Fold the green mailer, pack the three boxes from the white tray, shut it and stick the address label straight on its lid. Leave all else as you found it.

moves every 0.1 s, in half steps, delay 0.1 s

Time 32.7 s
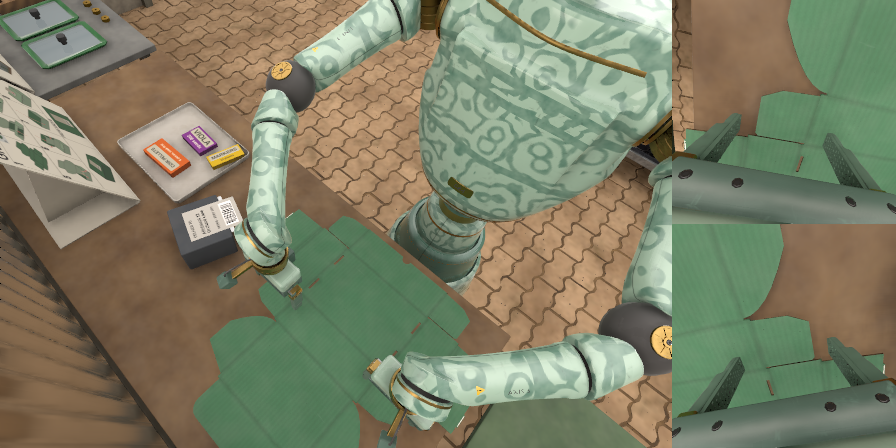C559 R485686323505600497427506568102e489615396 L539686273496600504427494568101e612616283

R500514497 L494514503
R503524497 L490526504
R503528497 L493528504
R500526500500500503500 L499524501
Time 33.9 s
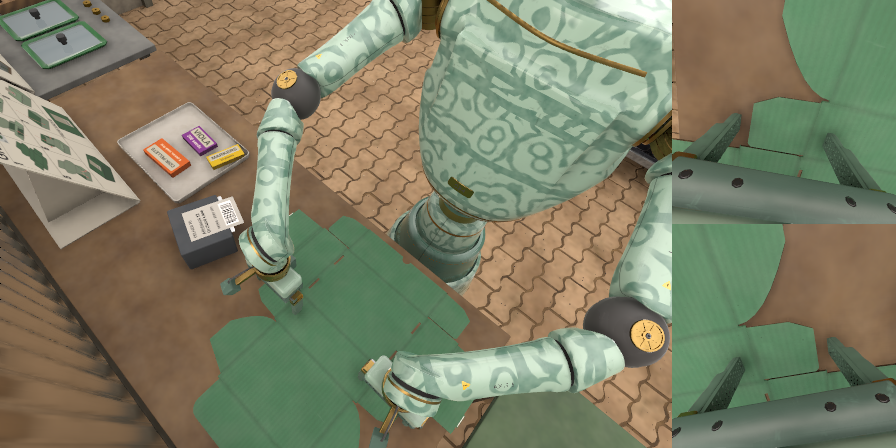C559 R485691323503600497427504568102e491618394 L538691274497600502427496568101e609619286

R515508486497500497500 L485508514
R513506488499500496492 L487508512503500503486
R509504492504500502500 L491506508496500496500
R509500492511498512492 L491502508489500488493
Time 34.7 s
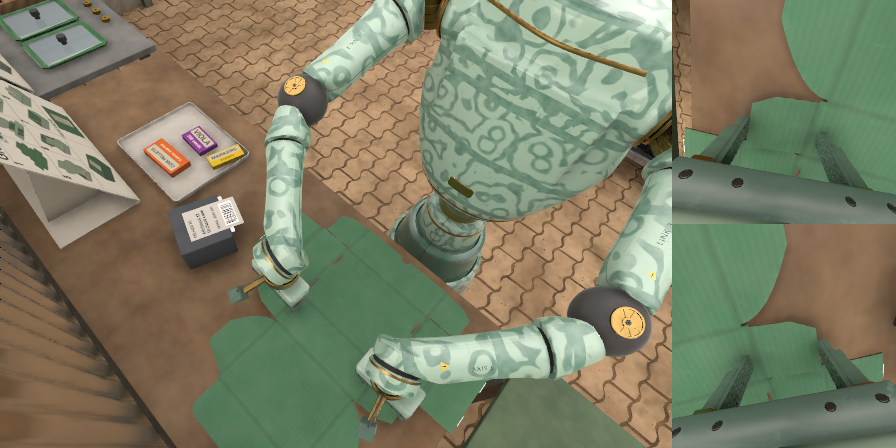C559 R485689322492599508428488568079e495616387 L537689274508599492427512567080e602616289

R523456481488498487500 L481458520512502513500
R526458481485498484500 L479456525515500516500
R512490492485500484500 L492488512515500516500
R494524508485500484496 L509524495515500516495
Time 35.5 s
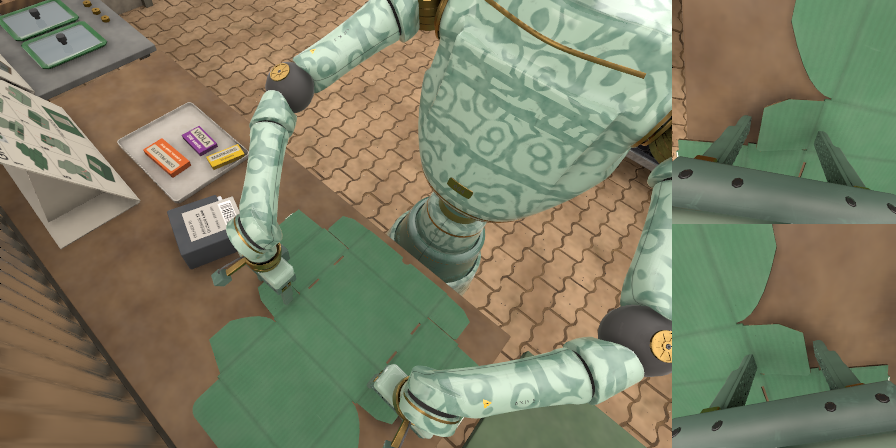C559 R483689325510599490428514568070e489618399 L540689271490599510428486567073e614619284

R528474474484500482500 L473474527516500518500
R525450480477500475494 L475448523523500525494
R531444474478500476500 L470444530522500524500
R531458474486500485491 L472458529514500515491
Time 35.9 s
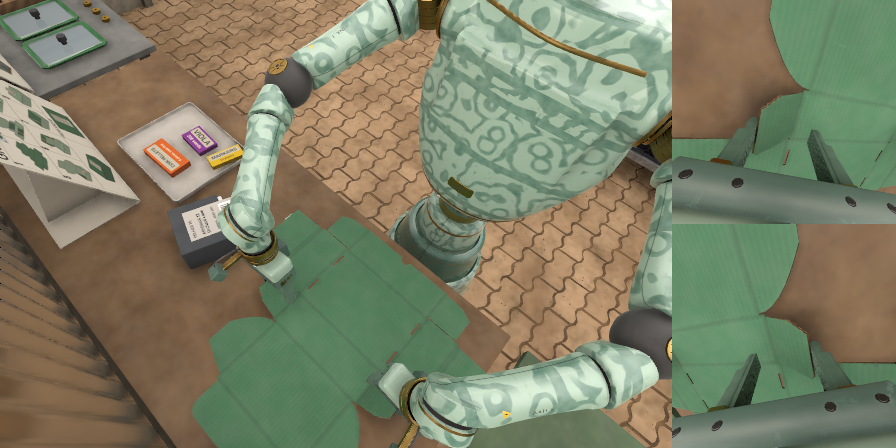C559 R488681320525594477431533564060e487619403 L535681277475594523431466564060e618619282

R529466473 L472466526
R532476473497500497490 L471474527503500503490
R534486472 L469486531
R531496472497500497492 L469498531503500503492
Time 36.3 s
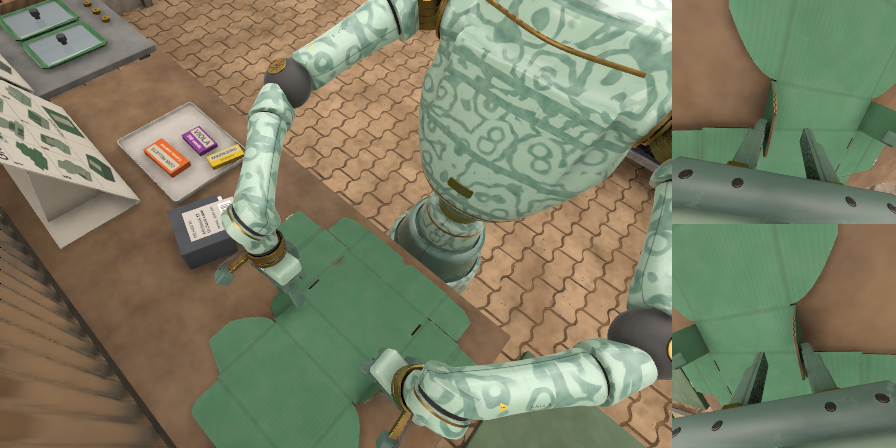C559 R493676315527593474432538563042e487618401 L529676281472593525432463563042e616618283

R529508473495500494500 L471508527507500507500
R528518474492500491496 L472518526509500510496
R526528478492500491500 L476528524508500509500
R523536481492500494500 L479536522507500507500
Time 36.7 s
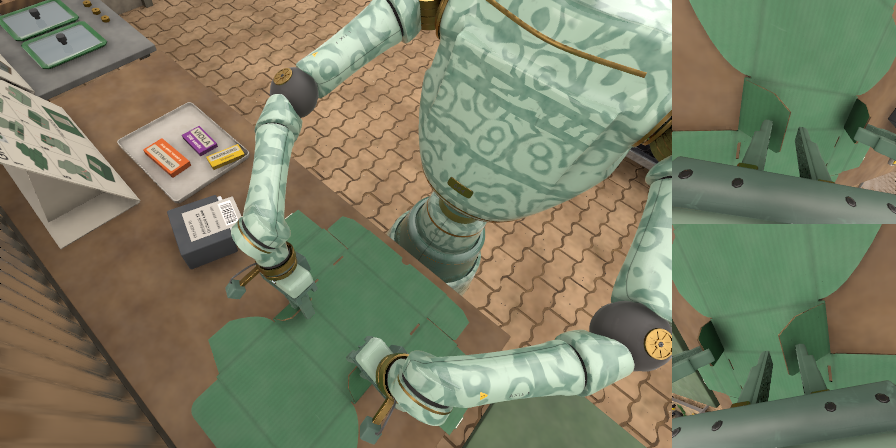C559 R499679309532590471434543562030e490620397 L523678287468590530434456561030e612620285

R515538486494500497500 L485538516
R510534491 L493534510
R504520496 L497522506
R501504501 L501504499
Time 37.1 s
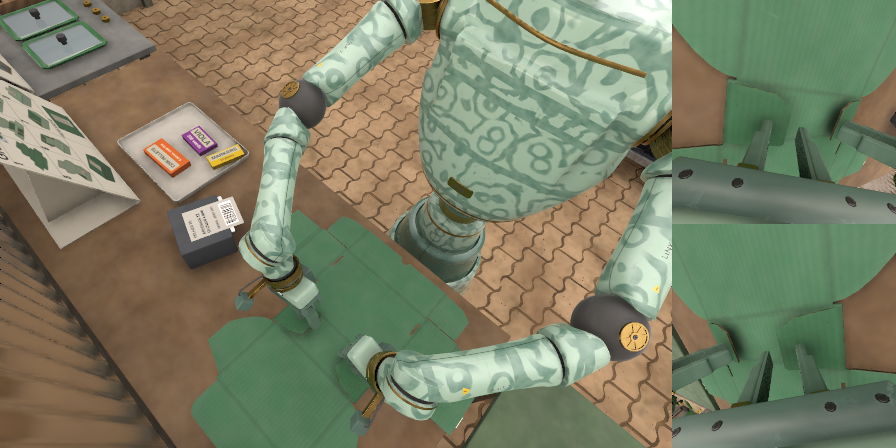C559 R502686306534589468435546560030e495624394 L520686290466588532435453560030e609625290

R491478511503500503500 L510476491497500497500
R481454520505500506510e472468514 L521452481493500495510
R468434530508500509500 L531434472489500491500
R462426538511500512522 L538428465488500487528
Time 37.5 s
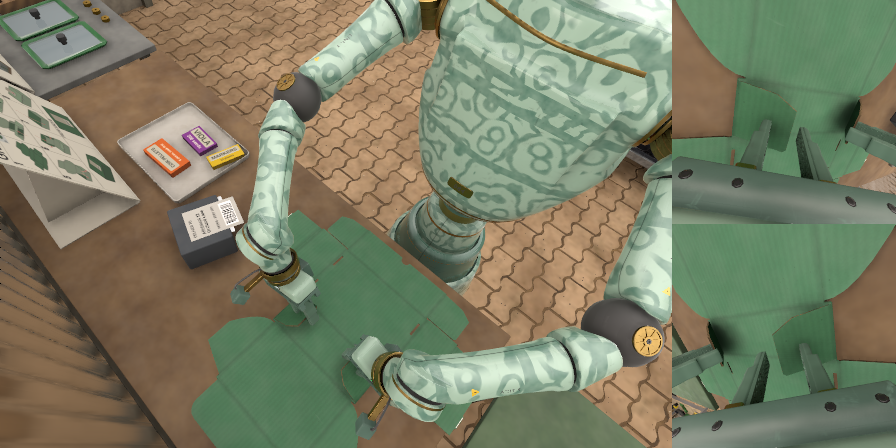C559 R500680309531590470434543562040e492622396 L523680287468590529434457562040e611622287

R463432542515500513500 L545434467488500484500
R468446543516500515500 L545444472488500484500
R482468528 L530466483491500490500
R494488511504500504500
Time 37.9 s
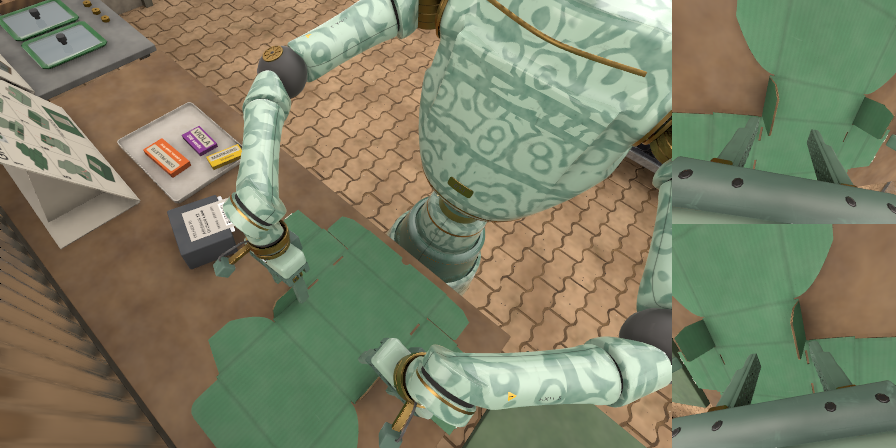C559 R492667317522595479430530565060e485612401 L532667281477595520430470565060e616613281

hold
L500500500
hold
R501498501500500500516 L501498501500500500517
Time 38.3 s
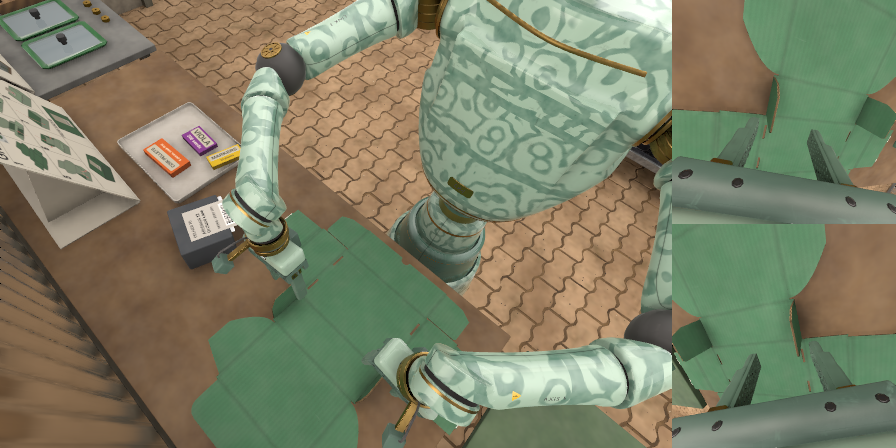C559 R492667318521596480430529566060e484611401 L532666280478596520430471565060e617612280

R510500529504500502500 L526500514497500497500
R527502570508500506512 L567502531492500491524
R541508598511500512500 L593508551489500488500
R554516603511500512506 L597516561489502488506
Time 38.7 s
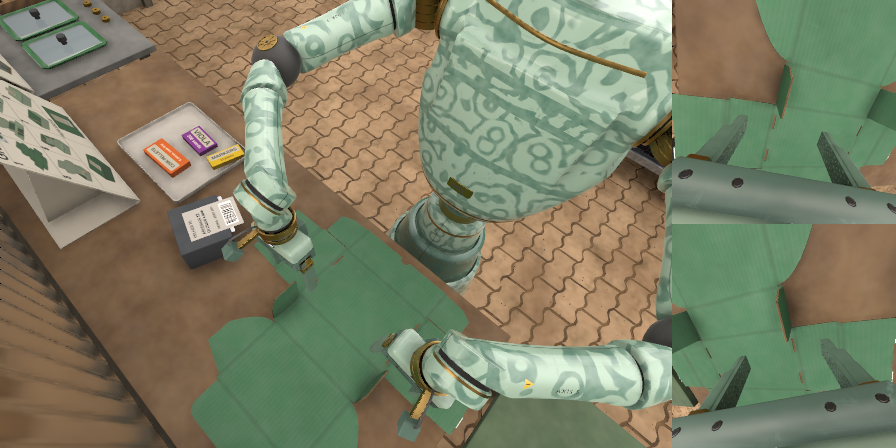C559 R495667327518597483429524567087e482610406 L541667284482597516429476566086e622612278

R560526597512500510500 L591526566491502487500
R563532589511498509506 L583534570492500488506
R566534589511498509500 L580536573492500488500
R568534589511500509500 L582534574492500488500
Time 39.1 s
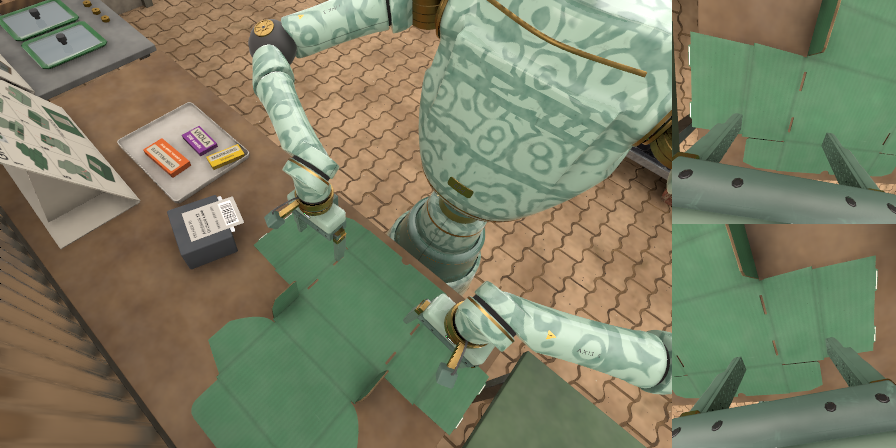C559 R508673346509599491428513568099e479611419 L559673298489599508428487568098e635613276

R565546579510500507500 L575546570493500490500
R560562565508500506500 L562562562496500493500
R542554543 L541554544
R520526519501500501503 L517526522499500499503
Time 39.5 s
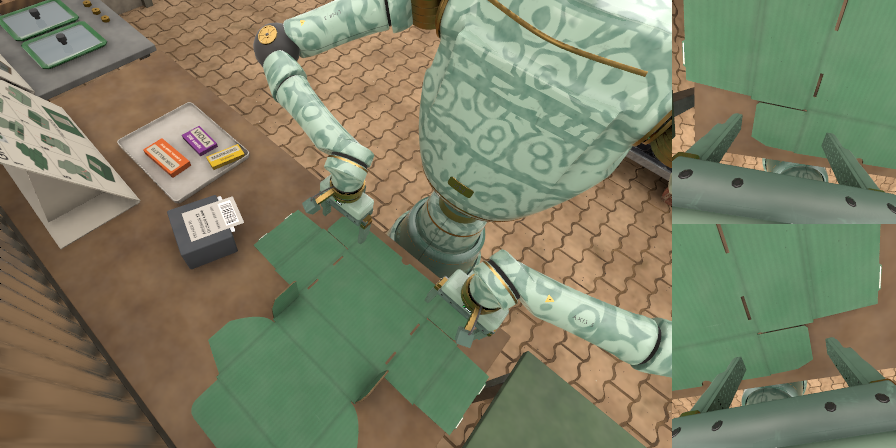C559 R521684362504600497427505568099e480615424 L574684312496600504427494568098e641617278

hold
hold
hold
hold
R500512497 L503512500
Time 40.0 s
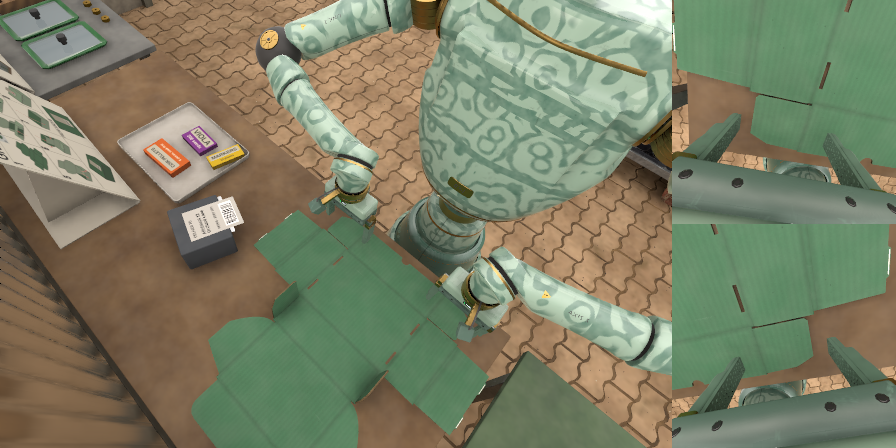C559 R522686363503600497427505568102e481617425 L575686313496600503427495568101e642619279

R502526496 L504524502
R506528495 L501528504
R507522493 L495522507500502500500
R507516493 L493516507
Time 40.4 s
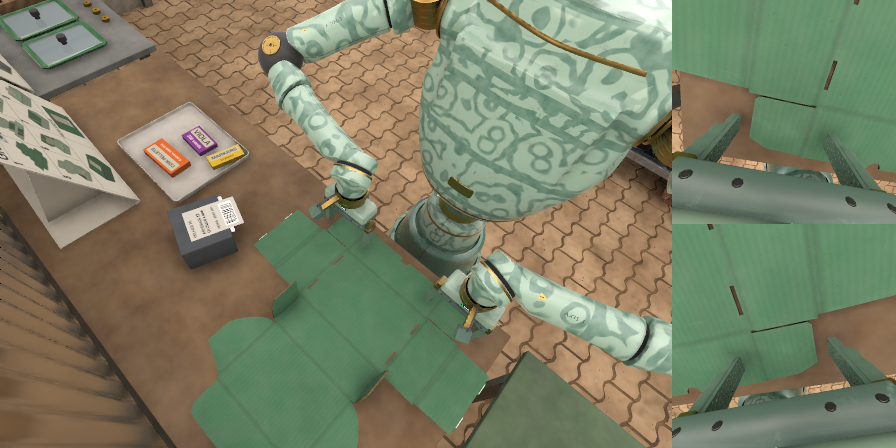C559 R522690362503600497427505568102e482620424 L575690314496600503427495568101e642621280

R506510495499500499486 L493512507500500500487
R507508493 L493508507
R509506492499500499480 L488506511504500502488
R507502490504498504500 L493504507496500496500
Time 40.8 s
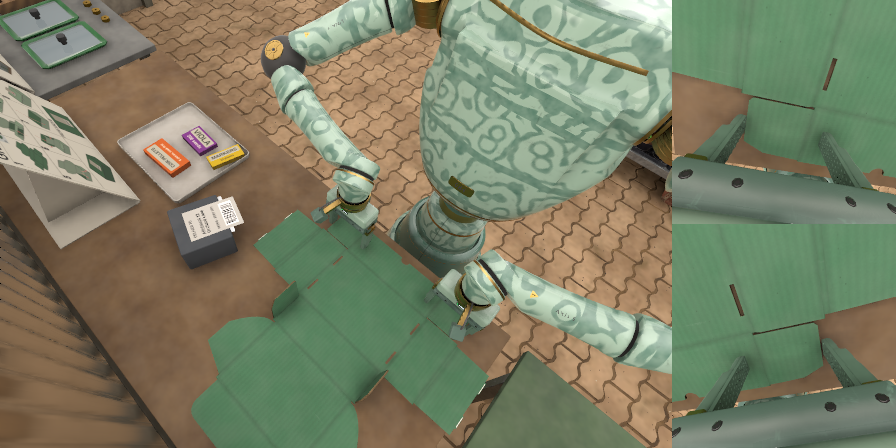C559 R523692361502600497427504569089e483621422 L574691315497600502427496569089e640623281

R507500490511498509492 L493500507489500488492
R506498492515498513500 L494498505486500485500
R507496493512498513500 L493496507488502487500
R510484491503498503500 L490486509496502496500
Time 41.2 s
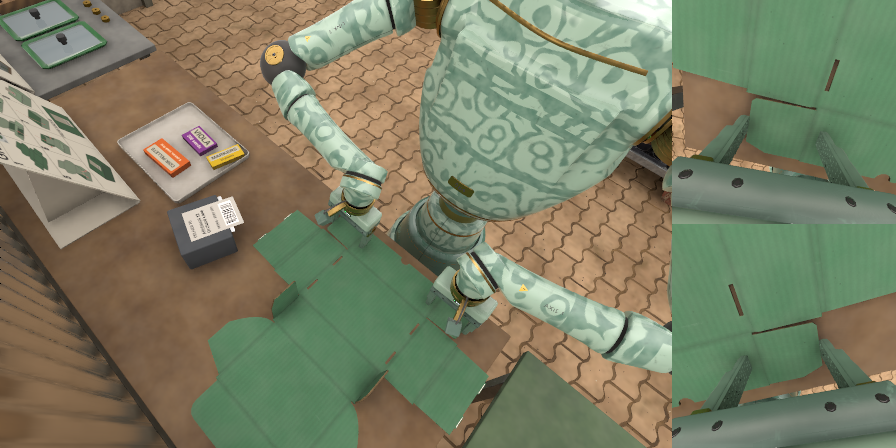C559 R523690362493600507428490568083e484619413 L575690314506600494427509568082e632621280

R513472488493498493500 L485472514505502506500
R521458481488500487500 L479458519512500513500
R523458481485500484500 L479458522516500518500
R510488493484498482500 L493488510516502518500
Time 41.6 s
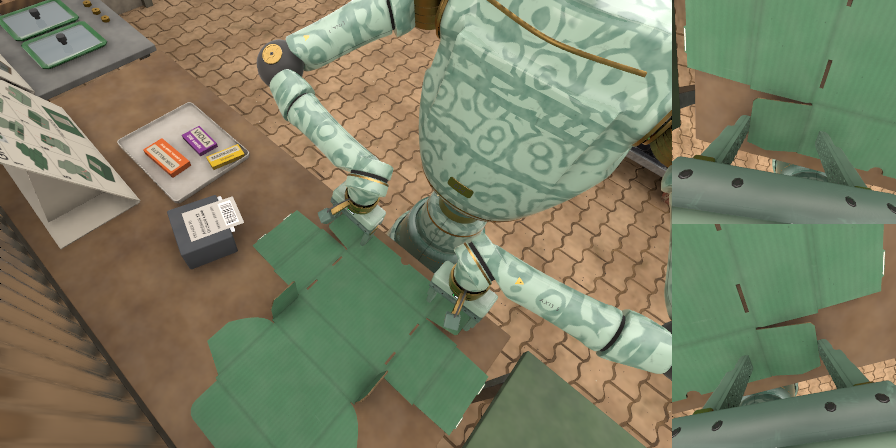C559 R523685361494600505428492569080e482617414 L574685315505600494427508568080e632619279

R493524510484498482495 L510522493516502515495
R478540523482500481500 L526538478519500518500
R476536527480500478494 L529536476520500522492
R494520508484500482500 L510522493513500518500
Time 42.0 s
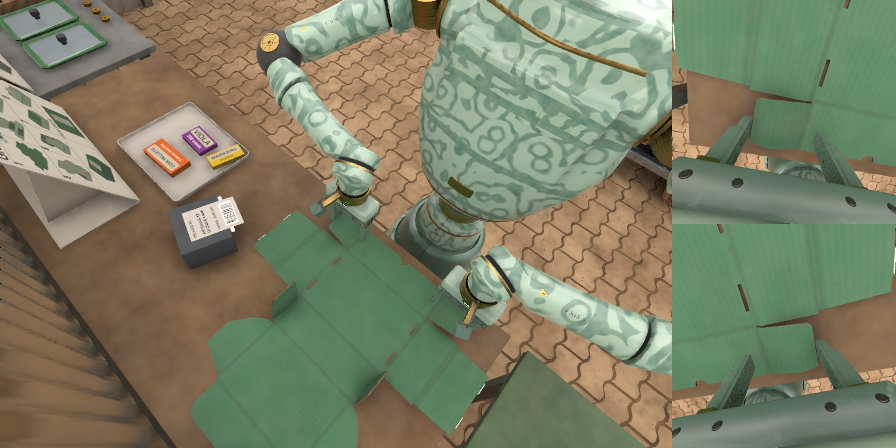C559 R522687362505600495427507568075e481618425 L575686313495600505427493568075e643620279

R521504484488500487495 L482504519509500513495
R525476474484500482500 L472476523516500518500
R522448477477500475493 L474450522526500525493
R531442474478500476500 L470444530523500525500
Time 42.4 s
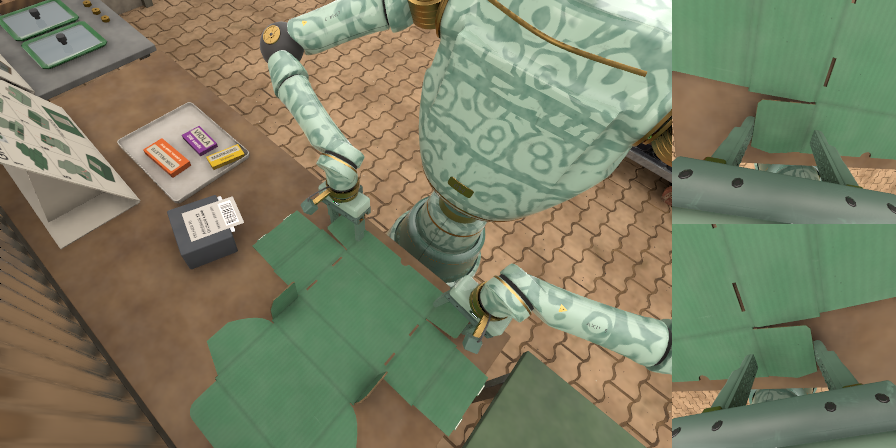C559 R522688362516598485429522567068e481619434 L575687313484598515429478567068e652621280

R531458474486500485492 L472456529514500515492
R529466473 L471466527
R530476470497500497490 L469476528503500503490
R531488472497500497500 L470486530503500503500
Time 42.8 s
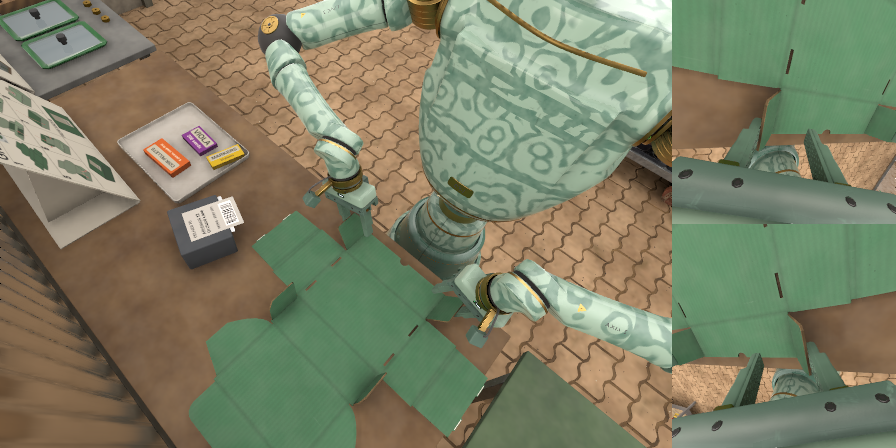C559 R528678357527593475432537564052e481617435 L569677319473593525432463564052e652619279

R532496473496500496491 L470498530504500504492
R531508474495500494500 L470508530505500506500
R529518473490500493496 L472518529508500509495
R527528476490500493500 L475528523508500509500
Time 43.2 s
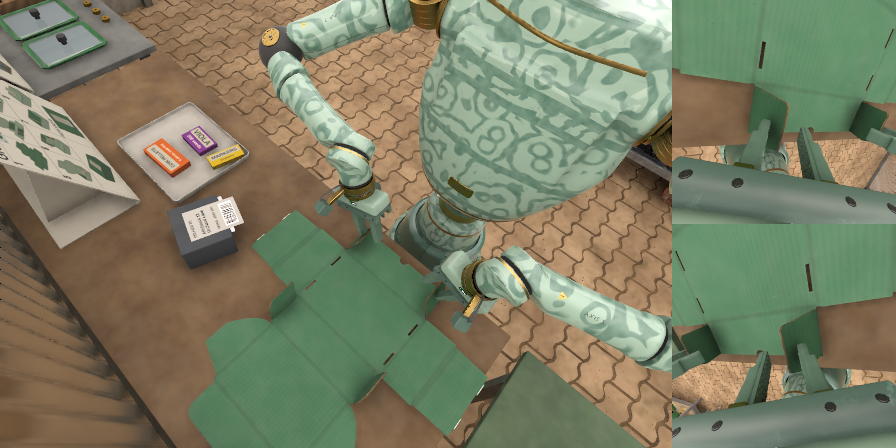C559 R535677350530591472434541562030e483622428 L562677326470591528433459562030e645623281

R521534481493500493500 L479536519507500507500
R516538488496500496500 L487538515
R510534493 L493534510
R506520497 L497520506500500503500
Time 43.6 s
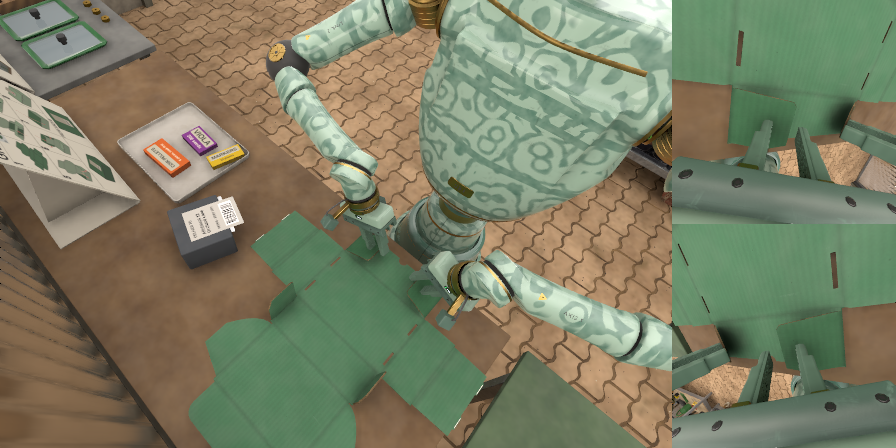C559 R539684346534588468435547560029e486627427 L558684330467589532435454561029e643629284

R500504500 L500504500499500501500
R490478509503500503500 L510478491497500497500
R479454519505500506510 L521454481495500494511
R469436528508500509500 L530434470492500491500
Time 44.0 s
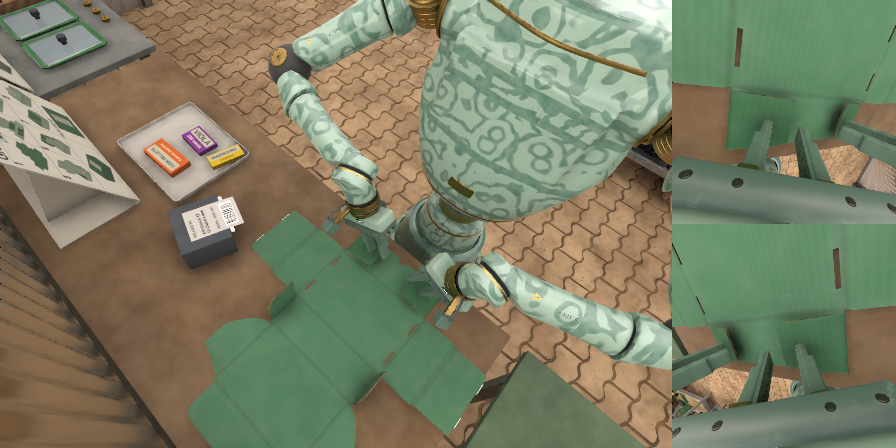C559 R539684346534589469435546561030e485627427 L559684329467589531435454561029e644628284

R462428535512500513522 L537428463489500488520
R455432536515500516500 L537432458486500485500
R455446531516500515500 L533444459485500484500
R471468519511500509500 L520468474491500487500
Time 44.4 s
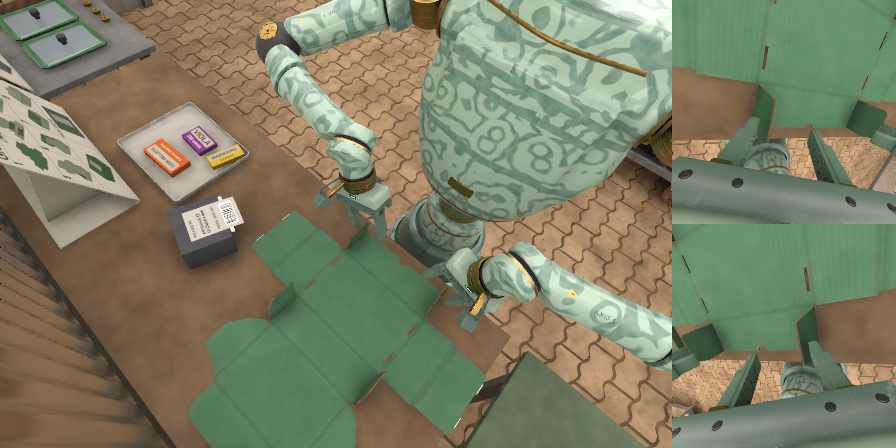C559 R530669354524594477431533564060e479613429 L567669321475594523432466565060e647614277

L507488490
hold
hold
hold
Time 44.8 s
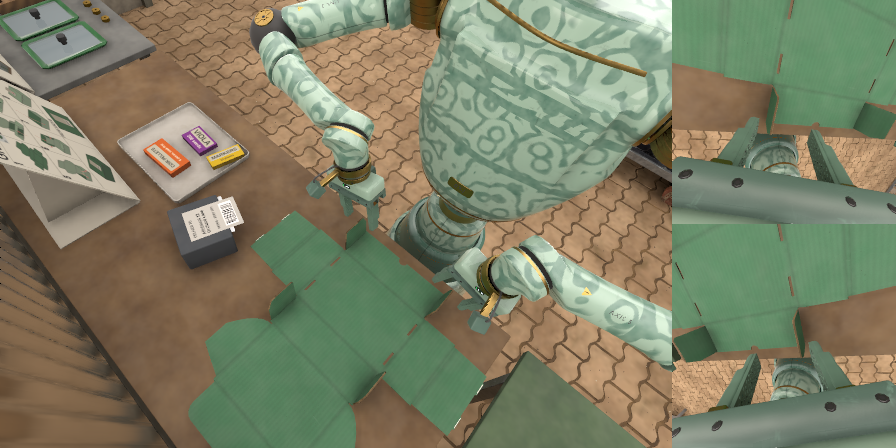C559 R527667355522596480430529565060e478611429 L568666318479596520430471565060e646613276

R493500501501500501516 L502500493500500500516
R450504505505500506500 L508504452495500494500
R405508509509500510516 L514508409489500488520
R382510511512500513500 L515512386486500485500
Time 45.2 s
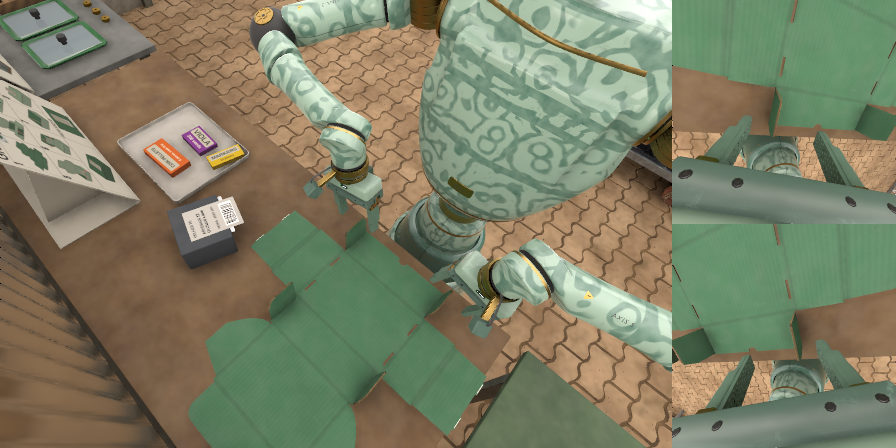C559 R523667356520596482430527566076e478610430 L569667314481596519430473566076e647612276

R379514510514500515512 L515516383486500485512
R386530507514498515500 L513530390486500485500
R395550501514498515505 L508550400486500488505
R418574497511500512500 L503572421488500490500
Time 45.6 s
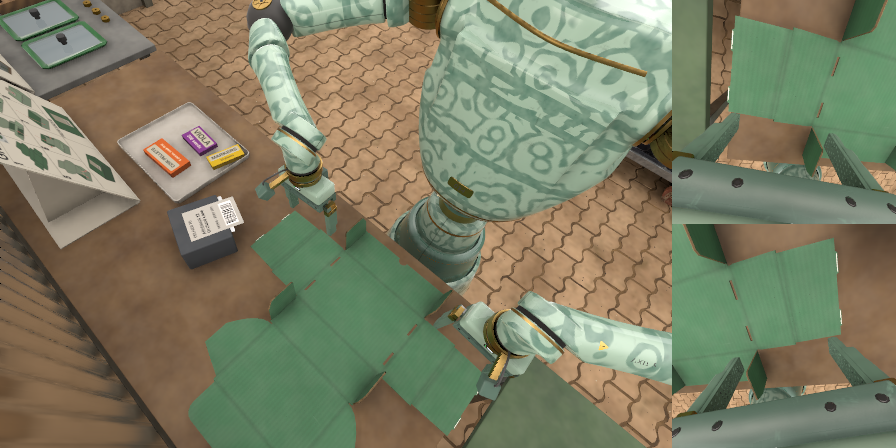C559 R498671358510599491427514567104e477607433 L572671290491599510428487568104e649608275

R444584495507500510500 L501582448492500491500
R473558497 L500556473
L500522494497500500500
L500502503
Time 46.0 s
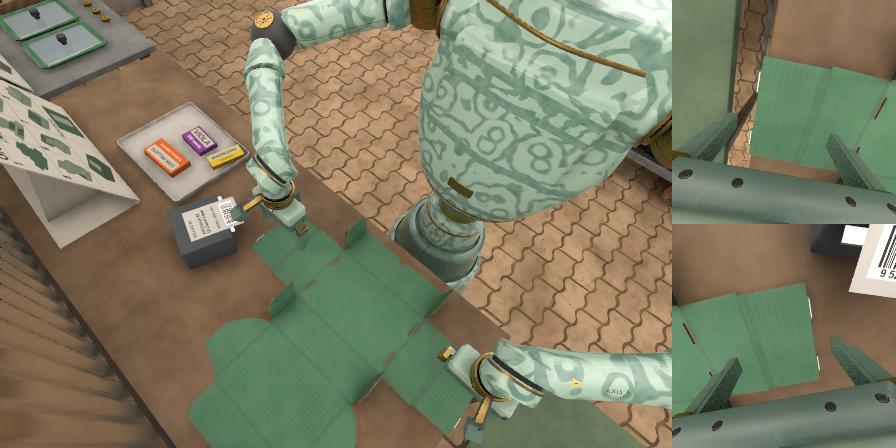C559 R485685357505600497427505568109e479612429 L572685278497600504427495568109e645614276

R503500500
hold
hold
hold
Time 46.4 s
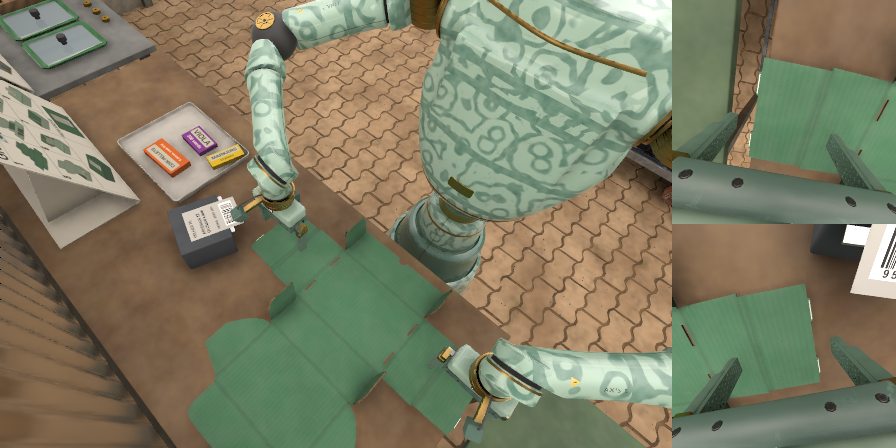C559 R485686357504600497427505568109e479613429 L572685278496600504427495568109e645614277

hold
R501500499
hold
hold
hold
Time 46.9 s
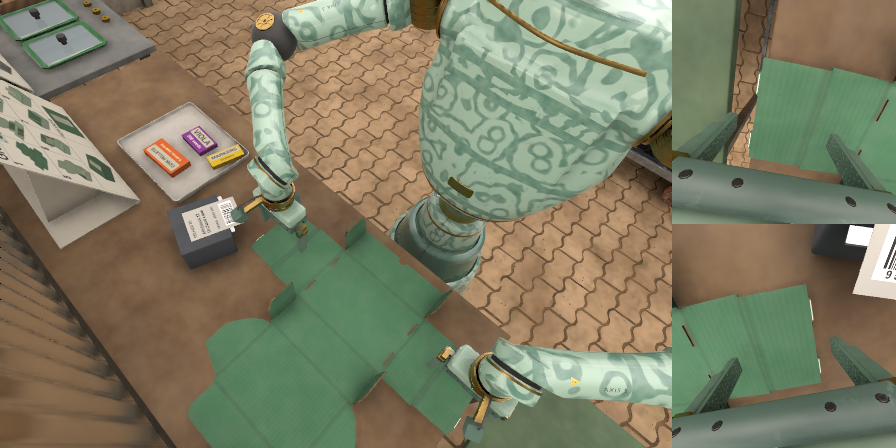C559 R485686356504600497427505568109e479613429 L572685278496600504427495568109e645614277

R501512501 L497512500
R503524500 L496524501
R506528497 L491528505
R506522495 L490522509
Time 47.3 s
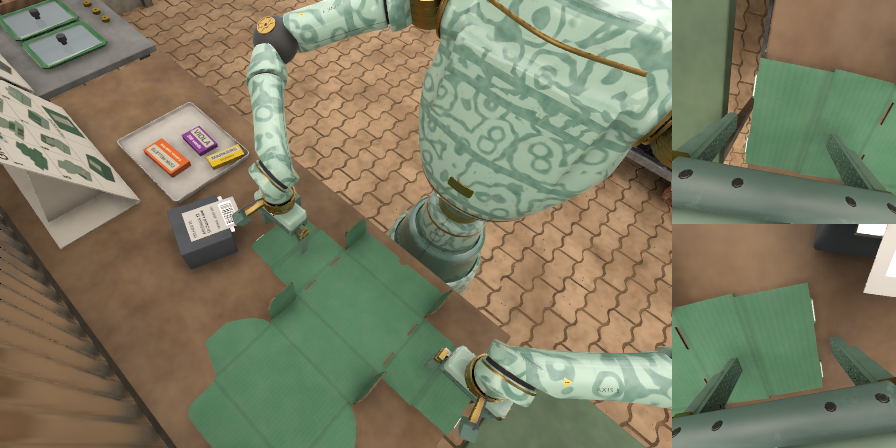C559 R486689356504600497427505568109e479614428 L571689278497600504427495568109e644616277

R507516493 L493516510
R507510493500500500490 L497510506500498500490
R509508492499500499500 L496506504
R513506488497500497492 L493504504500500500490
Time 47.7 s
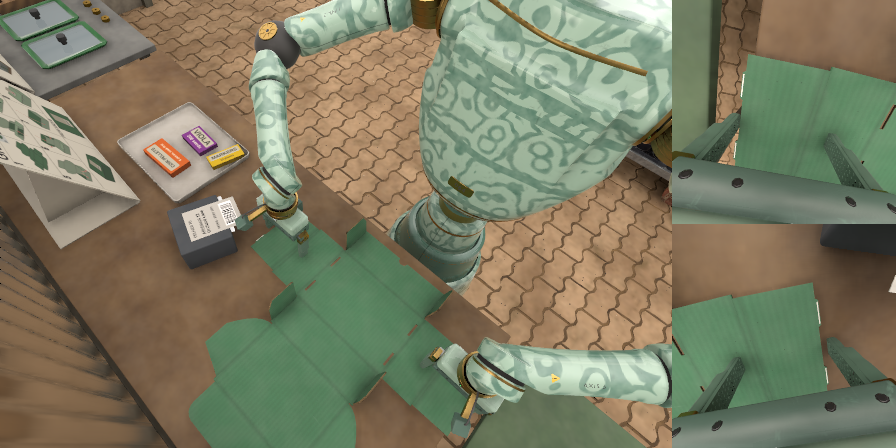C559 R486691356502600498427503568100e480616426 L569692280496600504427495568100e642618278

R512504489503498503500 L494502503495500494500
R510500491509498510494 L496500504488500487493
R510498493514498515500 L497496503484500482500
R510496493514498512500 L494494505486502485500
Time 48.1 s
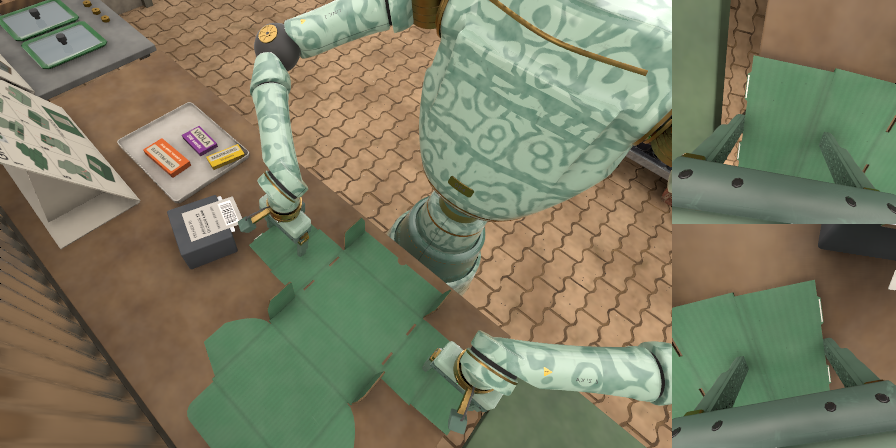C559 R486690356494600505427493568092e480615422 L569690279504600496426506567091e637617278

R513484491506498503500 L491482508495502494500
R519468485495498494500 L487468512504502504500
R524452478488500487500 L481454520512502513500
R525452480484498482500 L479452522515502516500
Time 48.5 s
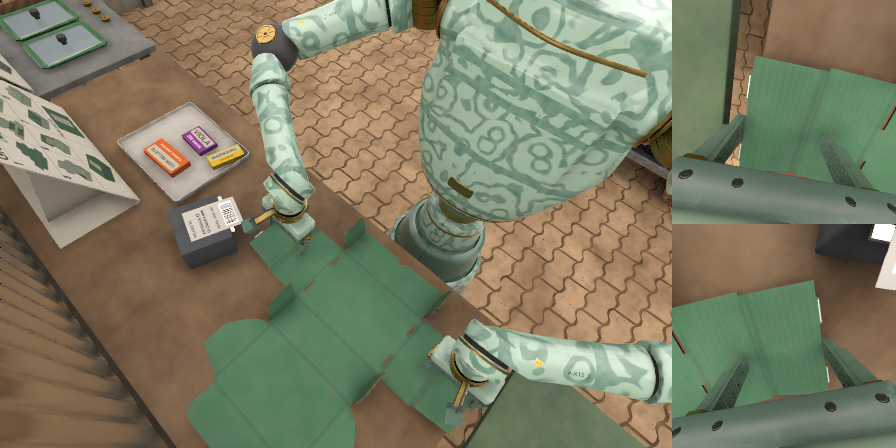C559 R487684354494600505427492568090e479612421 L568684280505600495427507568090e637614276

R510486493484498482500 L494486508515500516500
R491524511486500485505 L513524491514500515505
R482544519488500487500 L523544481512500513500
R479540519488500487500 L523542481512500513500
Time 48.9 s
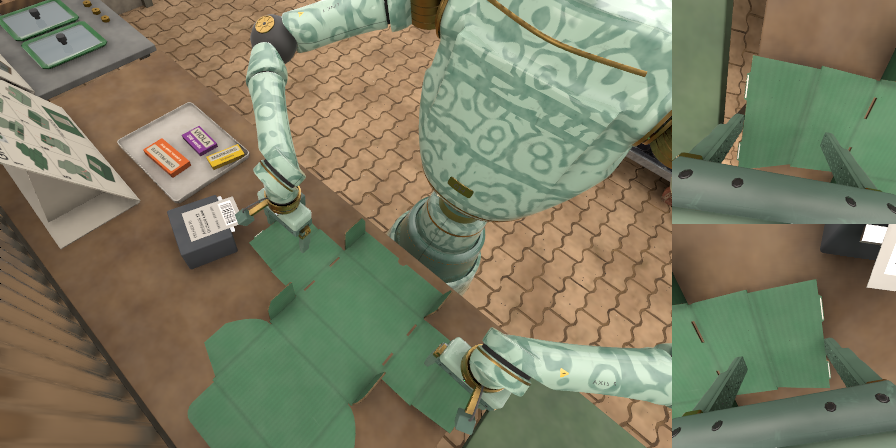C559 R486686355504600496427506568095e479614428 L570686279496600504427494568095e644615277

R500524503488500487500 L503524500512500513500
R521502484488500487495 L482502519512500513495
R525470477488500487500 L475470523511500512500
R525444477488500487489 L473444524512500513492
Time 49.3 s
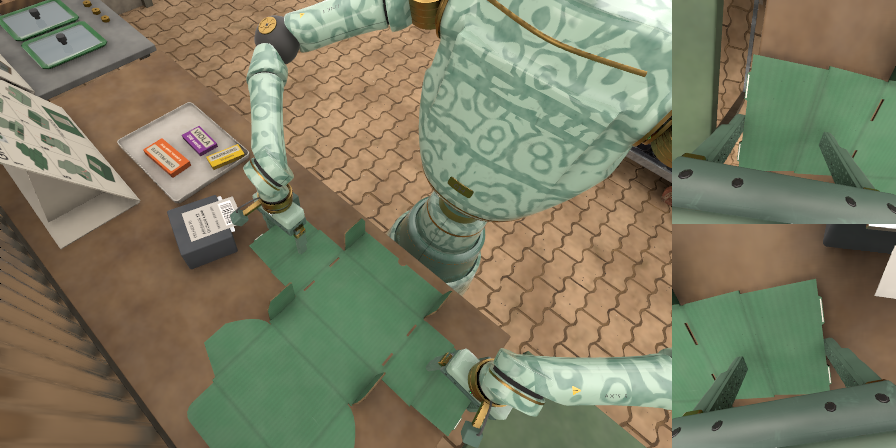C559 R486689355511599490428515567092e480616431 L570689279489599511427484567092e647617278

R537436469486500485500 L466436534514500515500
R547444462485500484489 L457446542515502516489
R535452468486500485500 L465454530514500515500
R529448473488500487494 L471448527512500513494
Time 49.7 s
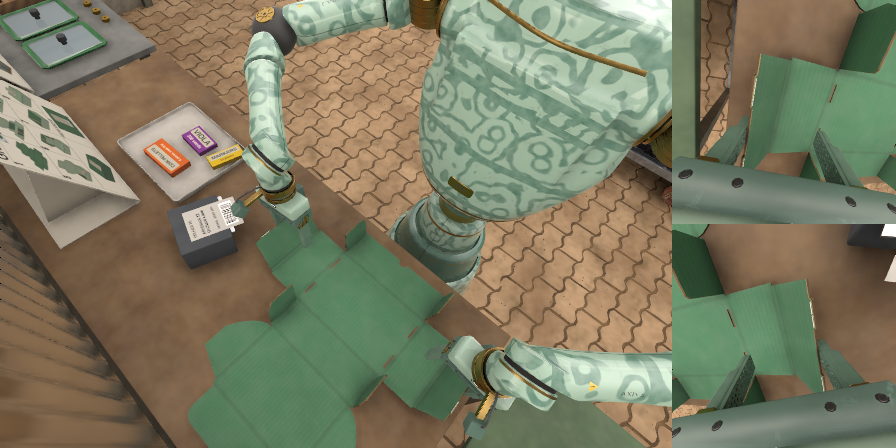C559 R492676350519597482429526566076e478612432 L564676284481596518429474566076e647614277

R532452473489500488500 L472452529509500510500
R534458469492500491495 L467458533508500509495
R541464462495500494500 L459464538507500507500
R549468455496500496490 L451468545505500506490
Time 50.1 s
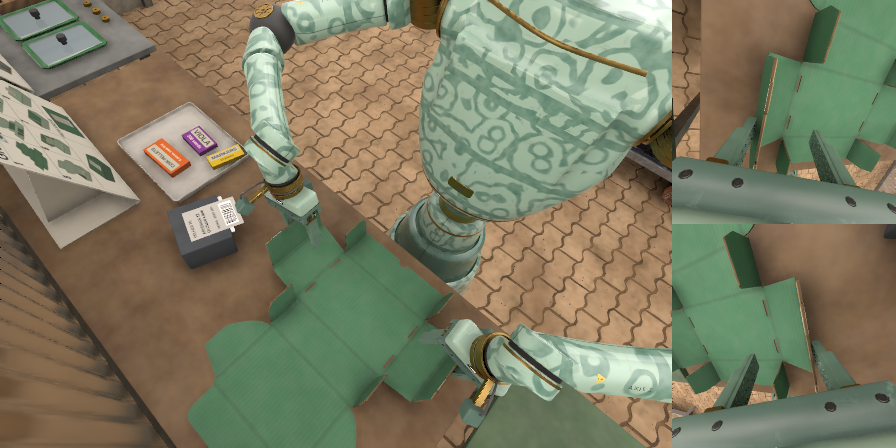C559 R499667344526594476432535564065e478610430 L558666290474594524431465564065e645611276

R555476450496498496500 L444474551504500504500
R559482446496498496490 L440482555504500504490
R563496442495500494500 L437498558505500506500
R562508443493502493500 L438508557505500506500
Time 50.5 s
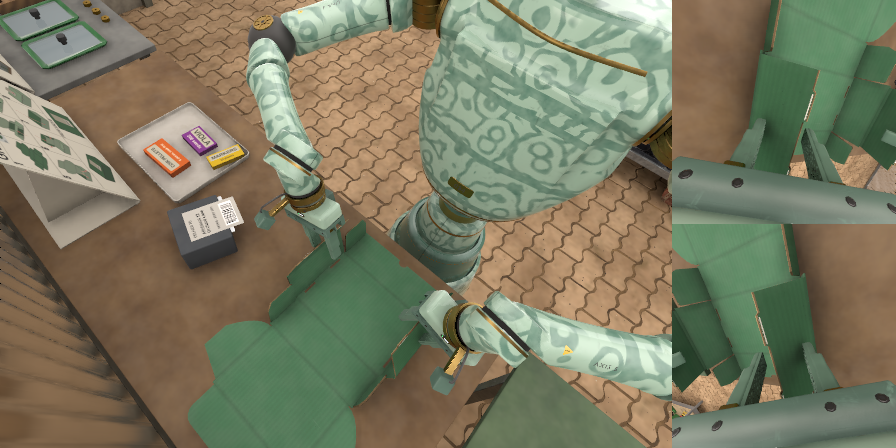C559 R512662332529592473433539562045e479610417 L544662303471592527433460562045e632612276

R543510461 L459510538
R513502488499500499505 L487502512500500503505
R472482529503500506500 L531482474494500497500
R438462560508500512514 L563462445491500490510
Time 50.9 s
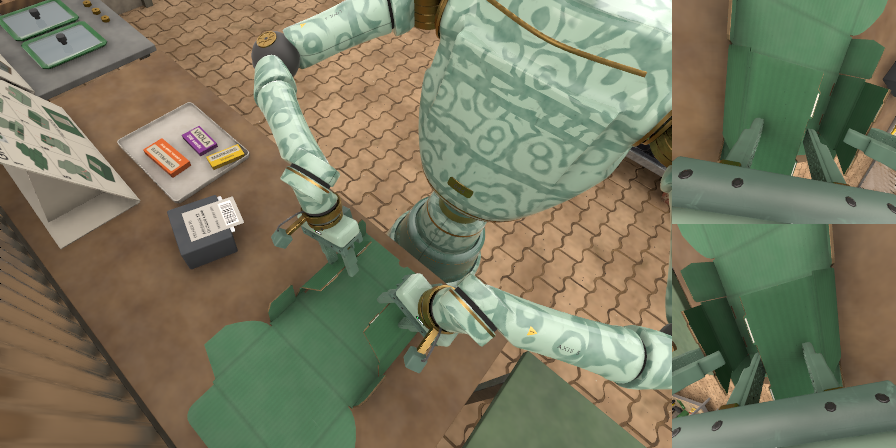C559 R517663327531591472433541562050e481612412 L540663307470591528433459562050e627614278

R431444566514500515500 L569442436486500485500
R442438556516500515500 L559438446486500485500
R465458532 L535458468491500490500
R487484512504498504500
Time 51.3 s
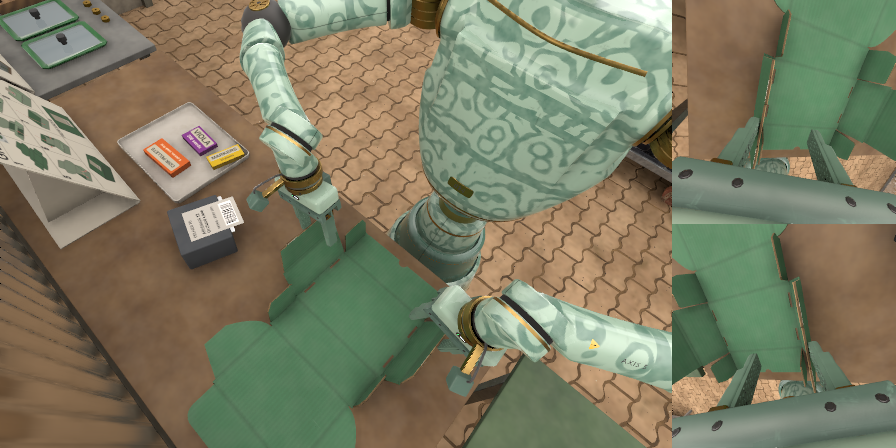C559 R504652339521596480430529565059e476602421 L552652295478596519430471565060e636604274

L504498499
hold
hold
hold
hold
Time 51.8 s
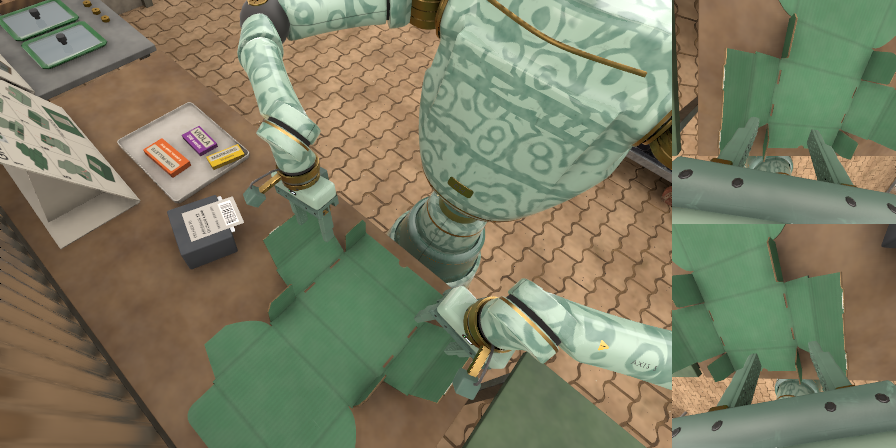C559 R503651340520596481429527565059e476600421 L553651294479596518430472566060e637602273

R500498503
hold
hold
hold
R531502501493472504509 L522516524494500500495
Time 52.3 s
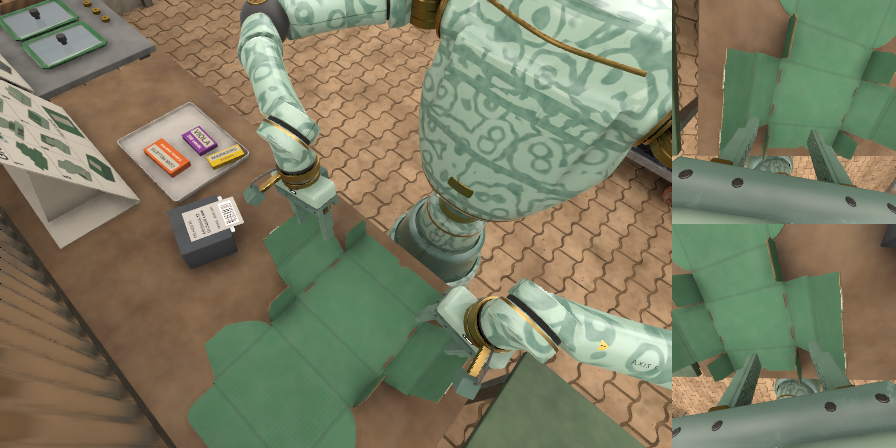C559 R503651340520596481429527565059e476600421 L553651294480596518430472566060e637602273

R561504504485442511516 L542534548487500501491
R576506506481428515500 L553542560484500501500
R576506503480426513509 L553542560484498501500
R579514495481426512500 L546548559481496503500
